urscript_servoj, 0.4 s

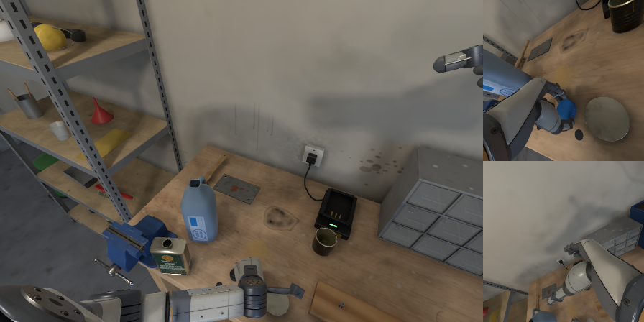R joints 97 44 -48 116 -110 89 -58, 463 -59 671, 36 78 -50, 86 -49 -14, 96, tips 15 -12 123, 21 106 124, 4 106 125, -13 107 122, -28 104 102. L joints 11 23 -56 84 -16 -68 92, 380 138 20, -1 0 -100, -87 -49 1, 41, tips 15 -17 125, 24 -73 126, 6 -74 125, -9 -40 66, -21 -39 59. Torso joints 843. Camera 114 39 761, 66 35 -67, 47 -89 0
servoj([1.6990, 0.7653, -0.8358, 2.0193, -1.9241, 1.5556, -1.0206]) # right
rq_move(0) # right
set_thumb([0.015, -0.012, 0.123]) # right
set_index([0.021, 0.106, 0.124]) # right
set_middle([0.004, 0.106, 0.125]) # right
set_ring([-0.013, 0.107, 0.122]) # right
set_little([-0.028, 0.104, 0.102]) # right
servoj([0.1906, 0.4073, -0.9829, 1.4609, -0.2722, -1.1953, 1.6099]) # left
rq_move(147) # left
set_thumb([0.015, -0.017, 0.125]) # left
set_index([0.024, -0.073, 0.126]) # left
set_middle([0.006, -0.074, 0.125]) # left
set_ring([-0.009, -0.040, 0.066]) # left
set_little([-0.021, -0.039, 0.059]) # left
set_torso([0.843])

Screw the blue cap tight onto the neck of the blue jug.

servoj([1.7002, 0.7645, -0.8357, 2.0184, -1.9236, 1.5566, -1.0207]) # right
servoj([0.2181, 0.4982, -0.9629, 1.6483, -0.2087, -1.3105, 1.5417]) # left
rq_move(191) # left
set_thumb([0.015, -0.029, 0.123]) # left
set_index([0.024, -0.066, 0.124]) # left
set_middle([0.006, -0.067, 0.124]) # left
set_ring([-0.009, -0.040, 0.062]) # left
set_little([-0.020, -0.040, 0.055]) # left
